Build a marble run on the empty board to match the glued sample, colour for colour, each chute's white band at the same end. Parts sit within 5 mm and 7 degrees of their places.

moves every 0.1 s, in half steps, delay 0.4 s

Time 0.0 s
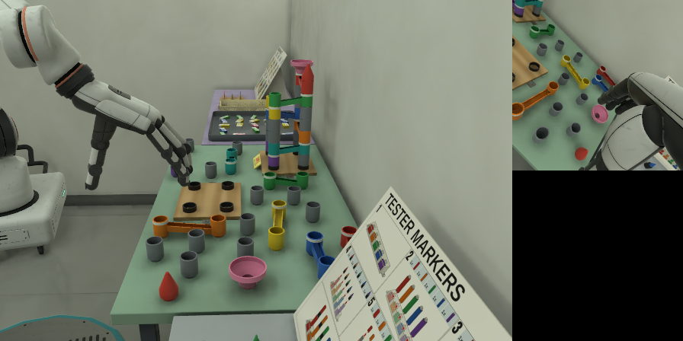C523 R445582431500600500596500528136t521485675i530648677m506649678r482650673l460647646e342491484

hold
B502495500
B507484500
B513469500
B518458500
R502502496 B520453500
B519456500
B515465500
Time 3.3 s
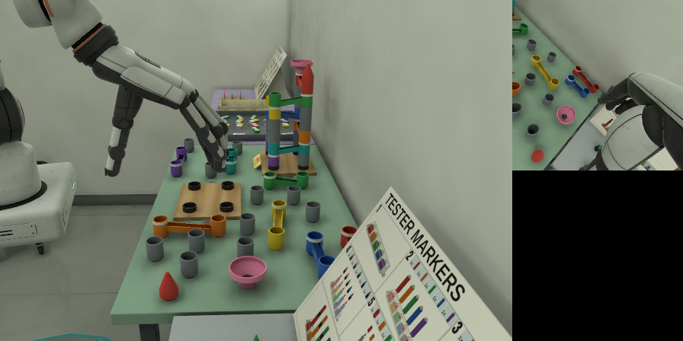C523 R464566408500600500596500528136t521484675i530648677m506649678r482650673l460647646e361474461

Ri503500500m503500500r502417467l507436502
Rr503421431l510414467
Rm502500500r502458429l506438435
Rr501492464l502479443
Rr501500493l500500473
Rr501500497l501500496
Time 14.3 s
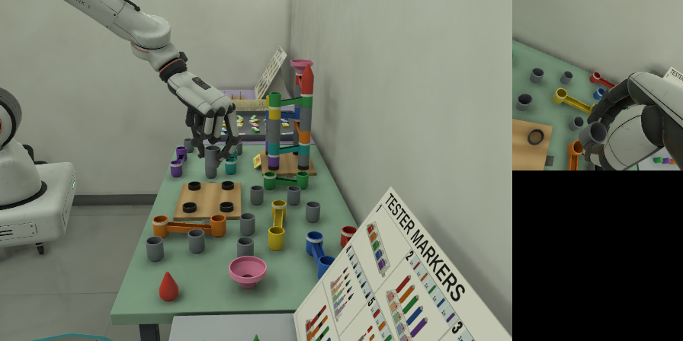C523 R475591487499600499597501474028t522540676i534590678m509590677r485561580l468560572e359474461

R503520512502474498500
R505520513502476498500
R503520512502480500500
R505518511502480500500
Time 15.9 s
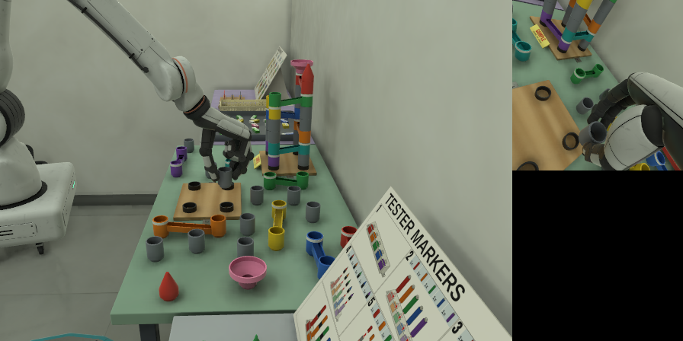C523 R481611502499600500582501557028t522540676i534590678m509590677r485561580l468560572e383477466

R498520500502490500500
hold
hold
hold
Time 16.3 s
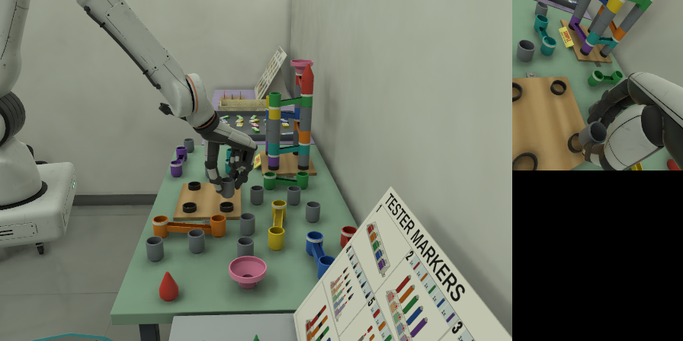C523 R482620504499600500569500572028t522540676i534590678m509590677r485561580l468560572e394480466

hold
hold
hold
Rt503515497i498491498
hold
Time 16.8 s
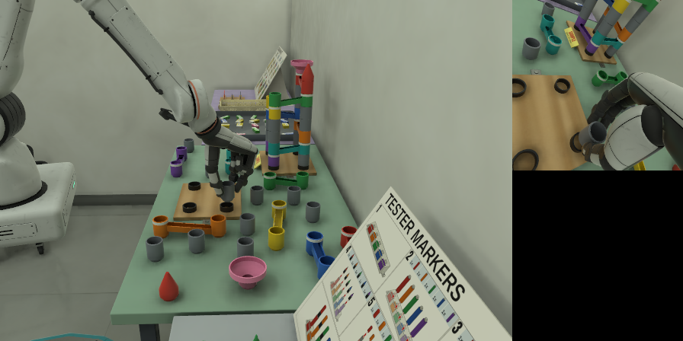C523 R482621504499600500568500573028t522540676i534590678m509590677r485561580l468560572e395481466

hold
hold
R496504498502500500500
R496510498504500502500
R496514498
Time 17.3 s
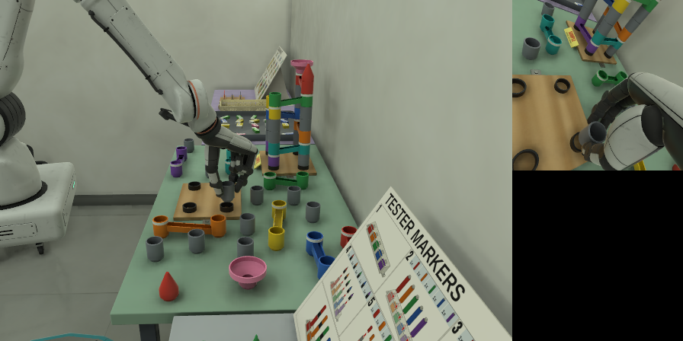C523 R482621504499600500568500573029t523540677i534590678m509590677r485561580l468560572e395481466

R498516498
R498514498
R498510500
R498508500
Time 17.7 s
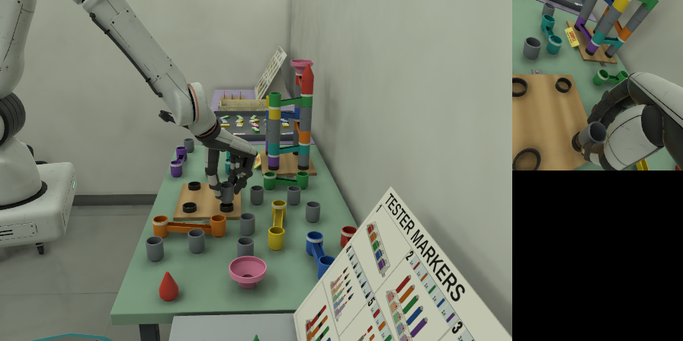C523 R482623504498600502568500573029t523540677i534590678m509590677r485561580l468560572e397481466

R498508500
R500506500t501515496m500494498
R500504500
hold
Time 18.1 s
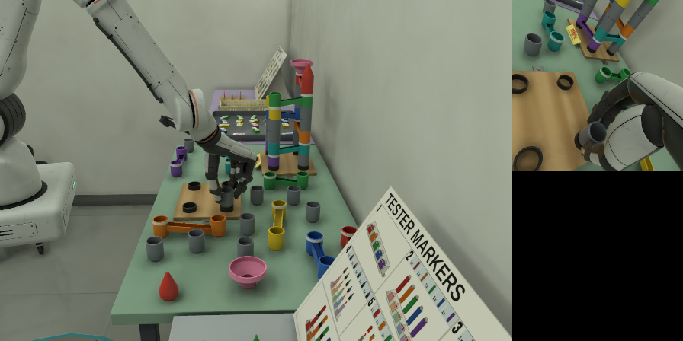C523 R481626504498600502568500573029t523540677i534590678m509590677r485561580l468560572e399482467

R498502498
hold
hold
Rt500508498i499496499m500497499
R498500498t500499500i500499500m500499500
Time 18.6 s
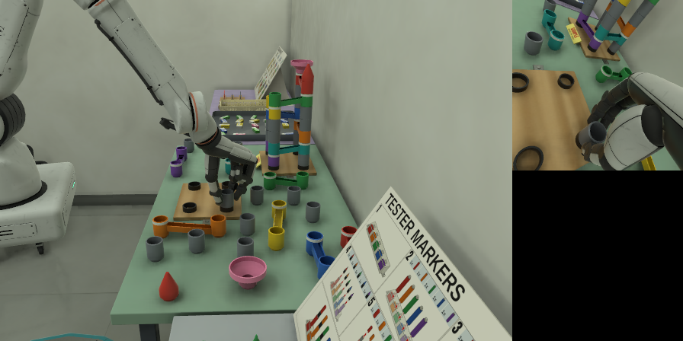C523 R482627504498600502568500573030t523539677i534591678m509590678r485561580l468560572e400483467

Ri500501500m500501500
Rt500499500i500502500m500502500
Rt500499500i500502500m500503500
Rt500497500i500503500m500503500
Rt500492500i500509500m500509500r500497504l501497503
Rt499494500r501496505l500498504
Rr500498509l501497508
Rr500499507l501499505
Rm500501500r500500503
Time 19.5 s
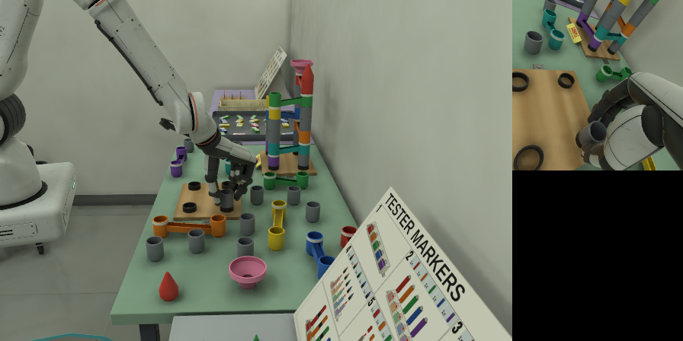C523 R481627503498600502568500573035t522537677i534594678m509593678r485561580l468560572e400483467

Rr500500503l501500502
R500492500t500497500i500503500m500503500r500500503l501500502
R498476500t500493500i500507500m500507500r500500503l500500502
R500458496r500500502l500500502
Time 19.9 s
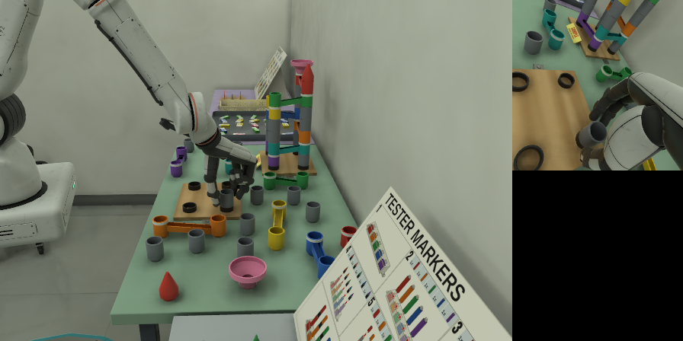C523 R481627503498600502568500573049t522531677i534602678m509601678r486557589l469556580e400483467

R508448483l500500502
R518452463498500500500r500500501
R532470439498500500500l501499501
R544486422
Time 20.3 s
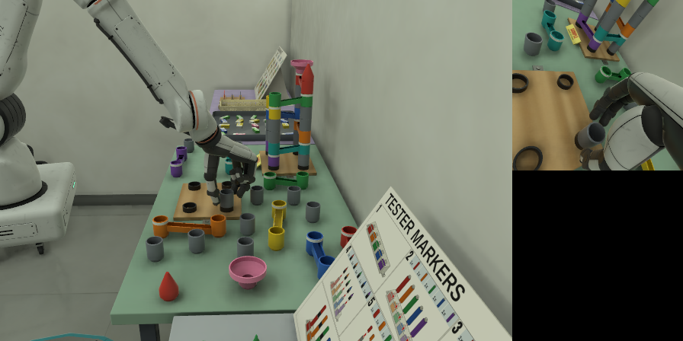C523 R482624504498600502568500573059t521527677i534607678m509607678r486557592l469556582e396481466

R546496416500500500500
R541502424498500498500
R530514441
R520522458
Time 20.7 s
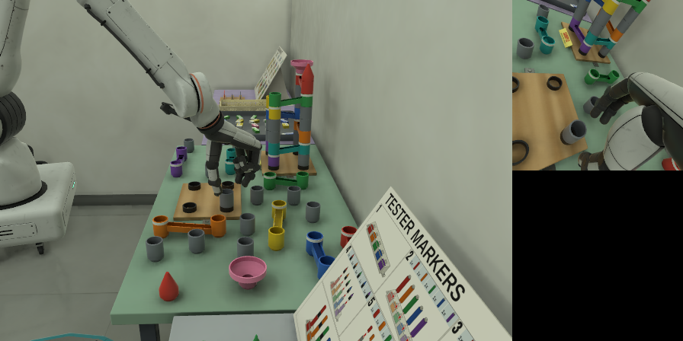C523 R487615494499600501568500573063t522524677i534609678m509609678r486557594l470555584e395481462

R510522479
R503518494
R498508500
hold
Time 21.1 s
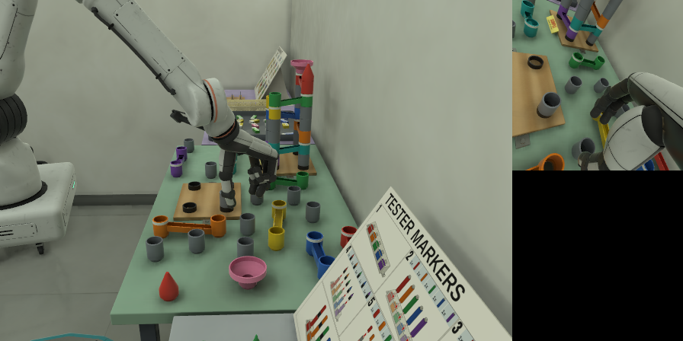C523 R495617479500600501568500573063t522524677i534609678m509609678r486557594l470555584e402484457

R498498500
hold
R498502500t500504500i500495500m500496500
R498512500t500506500i500494500m500495500
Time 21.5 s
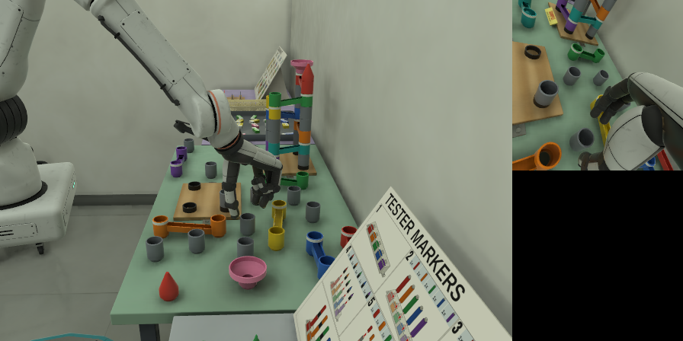C523 R496621477499600501568500573063t522524677i534609678m509609678r486557594l470555584e404485457

R498524502498500498500i500494500m500495500
R498532502t500505500i500493500m500495500
R498532502t500504500i500493500m500495500
R498528500t500504500i500493500m500495500
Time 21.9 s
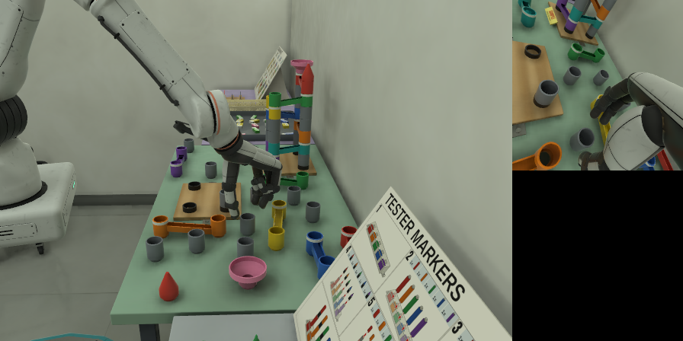C523 R496621477500600500568500573059t522526677i534606678m509606678r486557594l470555584e404485457

R498520498t500504500i500493500m500495501
R496512500t500505500i500493500m500495501
R498504500t499505500i500493500m500495500
Rt499505500i500493500m500494500
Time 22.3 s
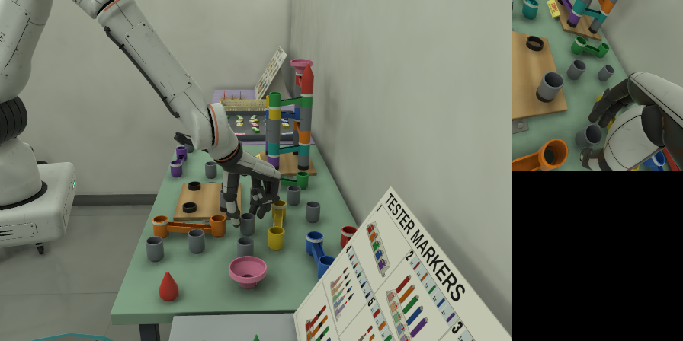C523 R496629477500600500568500573043t522533677i534596678m509599678r486557594l470555584e409488457

R498500500t500500499i500498499m500494499
Rm500494500
Rt501505499i499496499m500499499
Rt501512499i499493499m500498499r500500498l500501498
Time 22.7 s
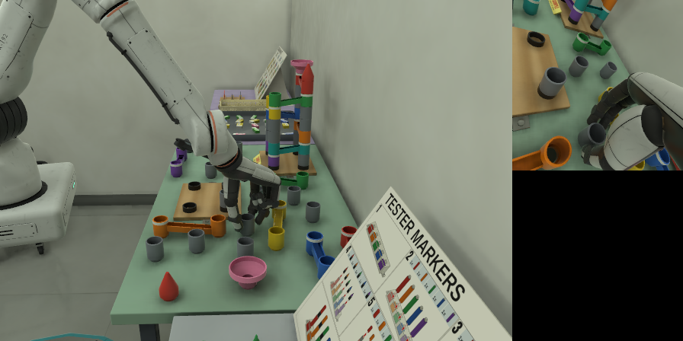C523 R496631477500600500568500573032t521537677i534589679m509592678r486557594l470555584e410489457

Rt501515498i499492499m500497498r500500496l501500496
Rt501514497i499492498m500496498r500500496l501501496
Rm500495498r500500496l501501496
R498494500r500500496l501501496
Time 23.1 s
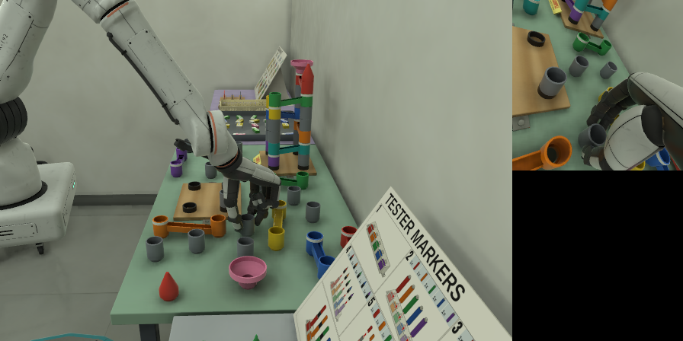C523 R496631477501600500568500573030t521537677i534587679m509590678r486557593l470555584e410489457

R498478500t502513497i498491497r500501496
R498458504500504500500t502514497r500501496l500501497
R495438516500510500500r500501496l500501497
R489430533500516500500t502515497m499494498r499501496l500501497
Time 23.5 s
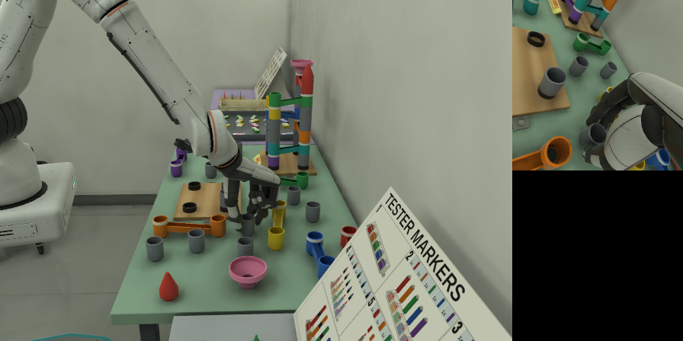C523 R496630477500600500568500573029t520538677i535587679m509590678r486557588l470557578e410488457

R485430555500522500500t503517496i498490497r499501497l500501497
R481438569500526502500r499501497
R481452571500524500500m500494498r500502498l500501499
R482466567500522500500l500501499
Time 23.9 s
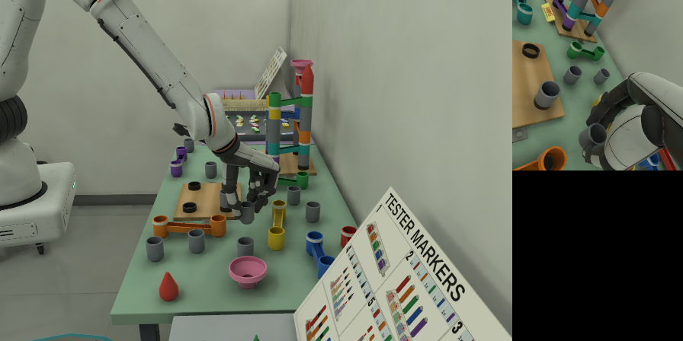C523 R495621480501600500572500570029t520538677i534587679m509589678r486558583l470558575e404485458

R483476557500520502500
R486484545500516500500r499502499
R488490537500512500500
R489492533500510500500
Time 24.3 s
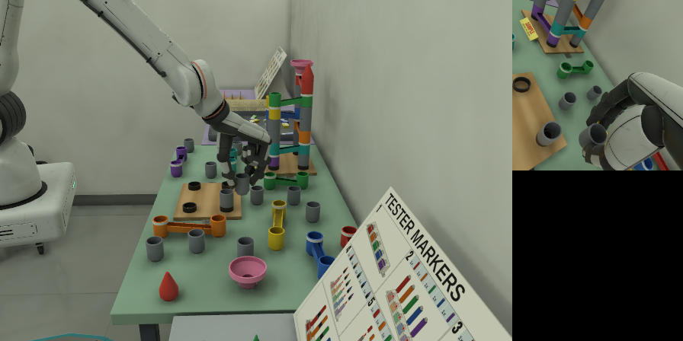C523 R492609494500600500583500555028t520538677i534587679m509589678r486559580l469559572e390478464

R491490533502512500500
R491492533502512500500
R491496531500510500500
R491498529500510500500
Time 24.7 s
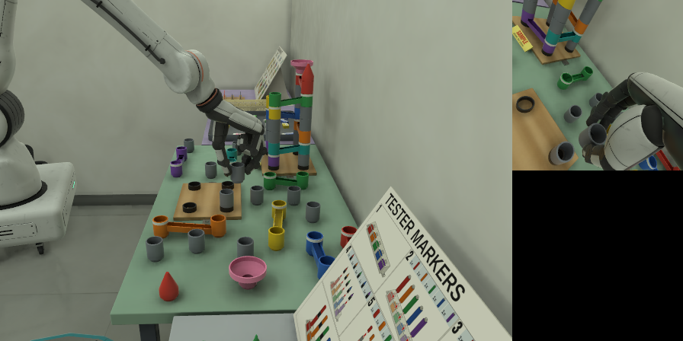C523 R489606504500600499589500545028t520538677i534587679m509589678r485561579l469560572e384477467

R491498529500510500500
R491498527500510500500
R491500527500510500500
R491500527500510500500
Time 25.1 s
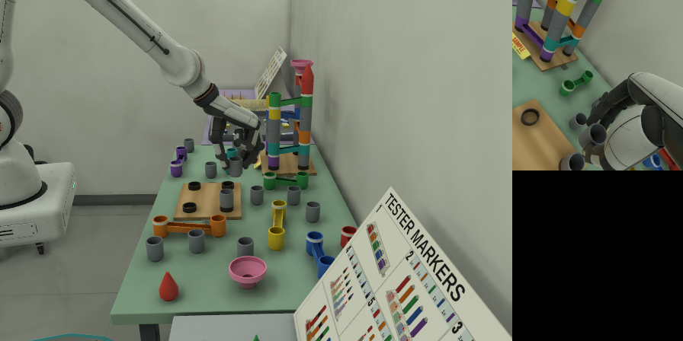C523 R487605512500600500593500537028t520538677i534587679m509589678r485561579l469560572e382477469

R491502531500512500500
R488508537500514498500
R488512541500514498500
R488514541500514500500
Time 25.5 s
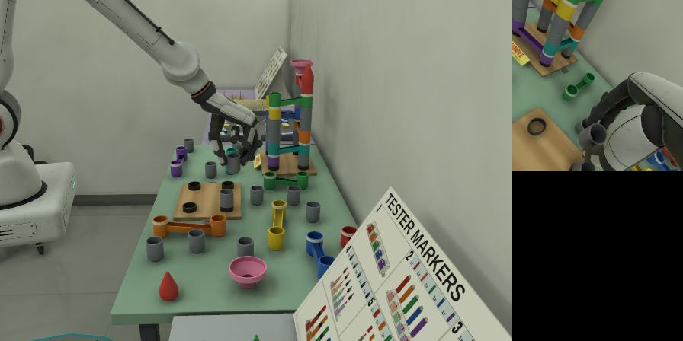C523 R486605519500600499596500530028t520538677i534587679m509589678r485561579l469560572e382477471

R488518545502514500500
R485532553502516498500
R485542551500518498500
R488546537500516500500
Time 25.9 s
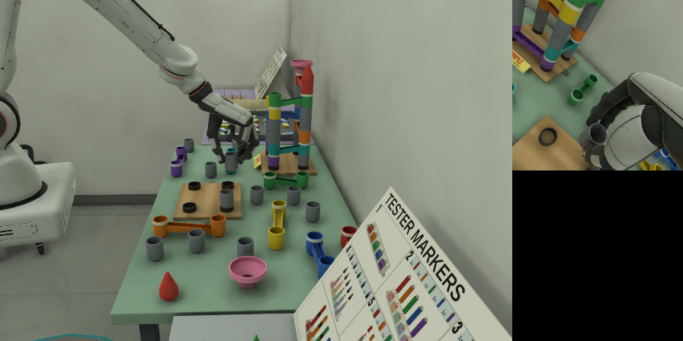C523 R484607526500600499598500521028t520538677i534587679m509589678r485561579l469560572e383477474

R494540520500510500500
R497530506502504500500
R498518498502502500500
R498506496
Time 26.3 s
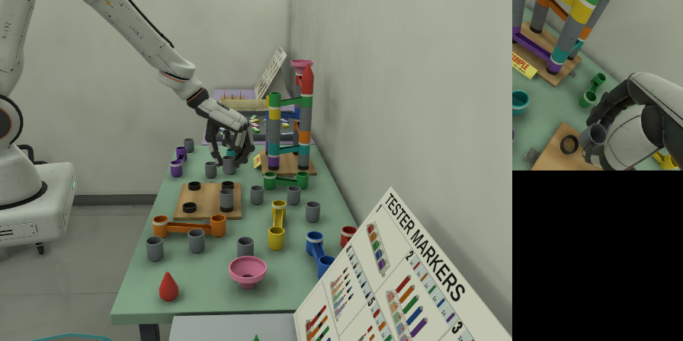C523 R481617538500600500600500507028t520538677i534587679m509589678r485561579l469560572e389481485

hold
R498498498
hold
R498500498
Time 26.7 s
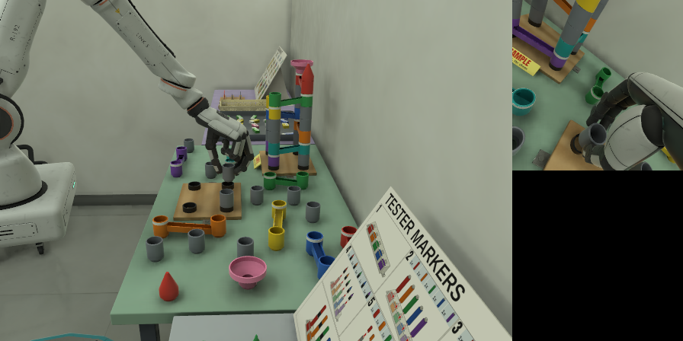C523 R481622539500600500600500504028t520538677i534587679m509589678r485561579l469560572e392483487

R496504498504500498500
R494508497
R496510498502500498500
R498508500
R498508498
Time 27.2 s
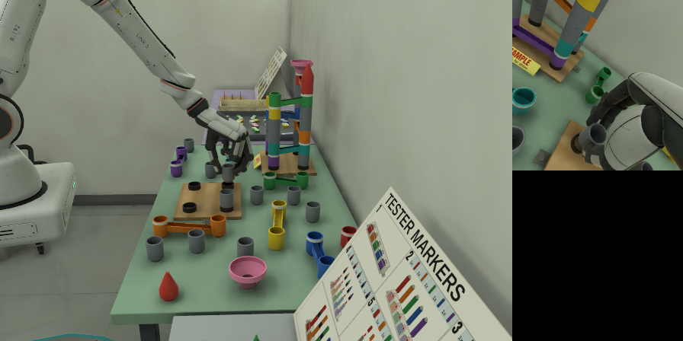C523 R481622539500600500600500504028t520538677i534587679m509589678r485561579l469560572e392483487

R498508498
R500508498
R500506498
R498504498
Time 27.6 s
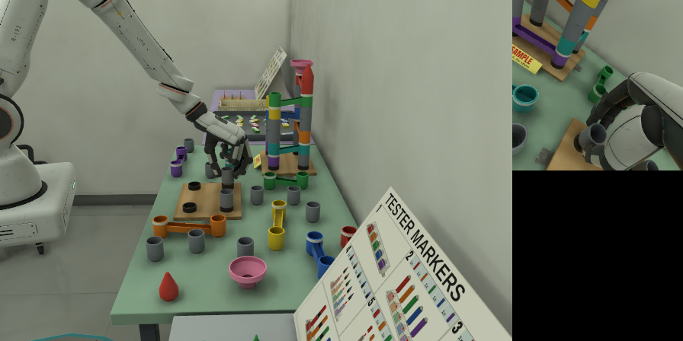C523 R480625539501600502600499504028t520538677i534587679m509589678r485561579l469560572e393484488

R498502498
hold
hold
Rt502510498i499494498m500497499
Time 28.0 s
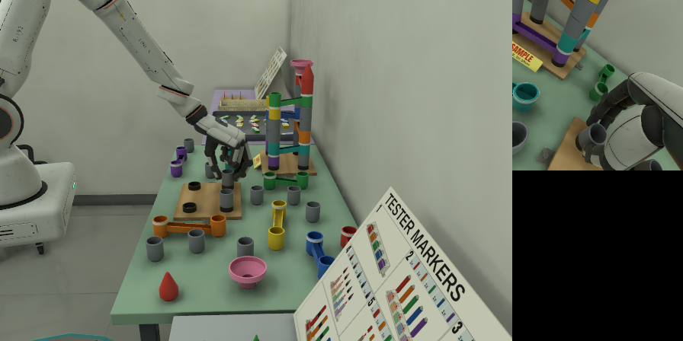C523 R480626539501600502600499505028t520538677i534587679m509589678r485561579l469560572e394485489

R498500498t500502500i500499500m500499500
Rt500499500i500501500m500501500
Rt500499500i500501500m500502500
Rt500498500i500502500m500502500
Rt500498500i500503500m500503500
Rt501494500i500510500m500507500r500498503l501498503
Rt501493500i499513500m500510500r500499505l500498505
Rt501496500i499509499r501496506l501497508
Rt501500500r500498508l500499505
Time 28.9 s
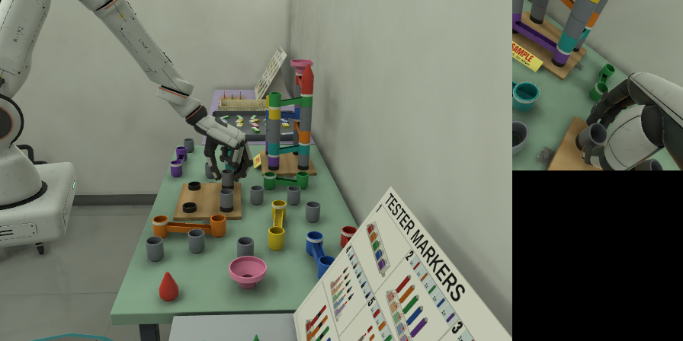C523 R480627539501600502600499504034t520536677i535589679m509592678r485561579l469560572e394485489

Rr500500505l500501504
Rr500501505l501500502
R500494498t500499500i500501500m500501500r500500503l501500502
R500476498t500499500r500500503l501500502
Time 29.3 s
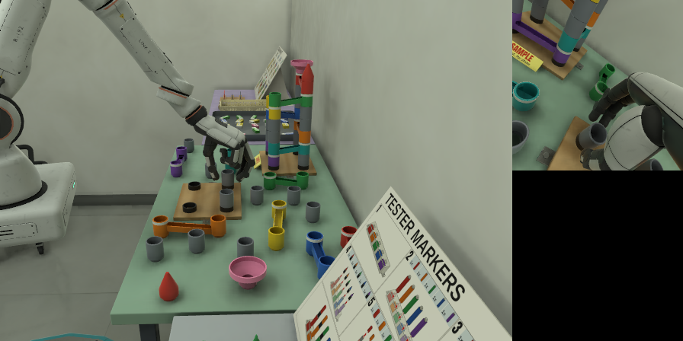C523 R480627539501600502600499504051t521530677i534602678m509602678r486558586l469557579e394485489

R496458500r500499502l500499502
R485446509
R472446523
R453462546l501499501
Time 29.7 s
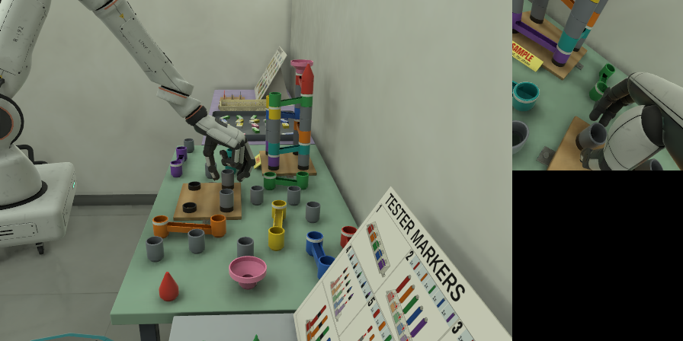C523 R480626539501600502600499505050t521530677i534602678m509602678r486558591l469557582e394485489

R438482562
R429494572498500502500
R425498575
R425500575
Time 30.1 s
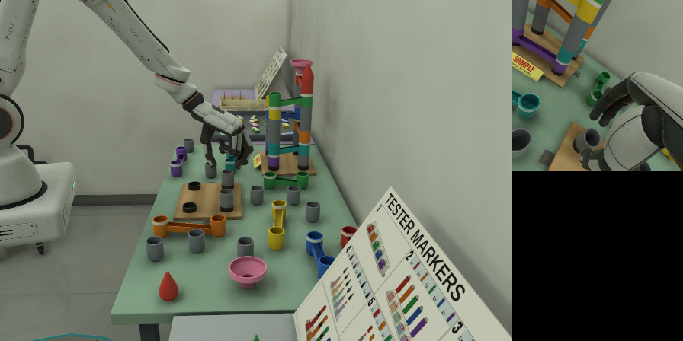C523 R476615543502600502600498504052t521530677i534603678m509603678r486557593l469556584e385480485

R425500573500500502500
R427500573
R427498571500500504500
R431502568
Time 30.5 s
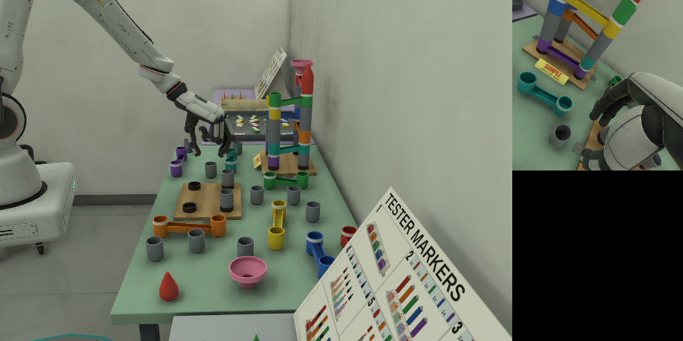C523 R463613557502600501600498504052t521530677i534603678m509603678r486557594l470555585e382481489

R438508560500498502500
R454522544
R471532527
R487530513
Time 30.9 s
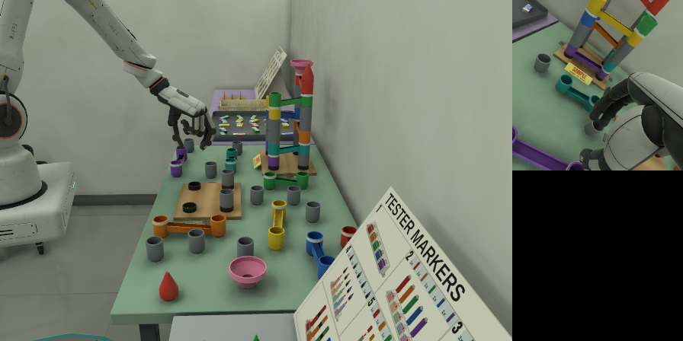C523 R445613576501600500600499503052t521530677i534603678m509603678r486557594l470555585e377483499

R496522504
hold
R498502498
R498498498
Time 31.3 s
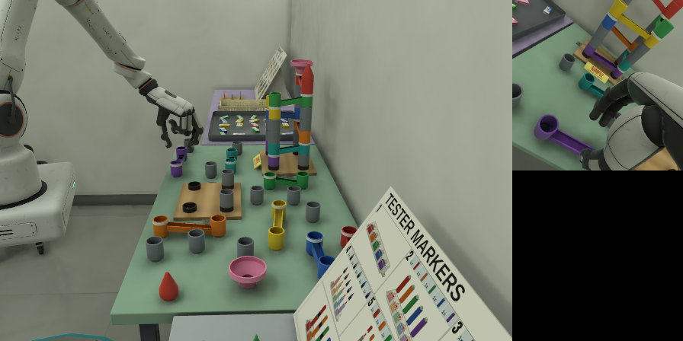C523 R436619585501600500600499504052t521530677i534603678m509603678r486557594l470555585e376487506

hold
hold
hold
R500498496
